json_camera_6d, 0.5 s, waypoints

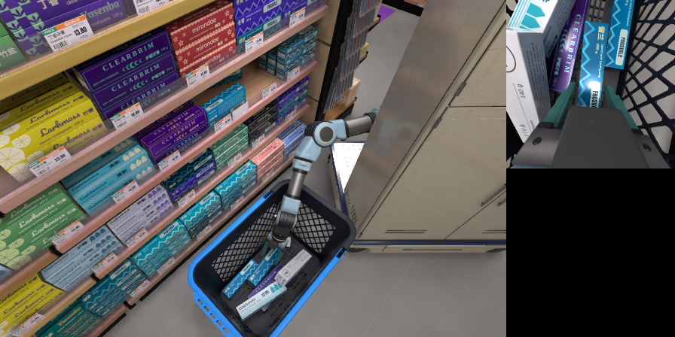R 75 392 1308, -22 79 57, -79 -49 37, 58. Camera 1402, -1 -59 -81
{"arm": {"position": [0.075, 0.392, 1.308], "rotation": [-0.572, 0.366, -0.734, -0.790, -0.488, 0.373], "gripper": 0.058}}

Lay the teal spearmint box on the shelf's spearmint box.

{"arm": {"position": [0.075, 0.392, 1.308], "rotation": [-0.571, 0.360, -0.738, -0.789, -0.488, 0.373], "gripper": 0.042}}
